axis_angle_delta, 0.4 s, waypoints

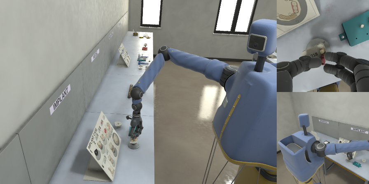R 669 -308 79, 1 5 -100, -48 -88 -5, 4, tips 0 -14 159, 15 12 161, -15 12 161. Base. Camera 607 1045 1139, 3 -89 -45, -100 -6 4

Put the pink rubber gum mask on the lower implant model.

position: 0.0 0.0 -0.3; gripper: 0.0; thumb: 0.0 0.3 -0.2; index: 0.0 -0.3 -0.2; middle: 0.0 -0.2 -0.1
base: 0.0 0.0 0.0
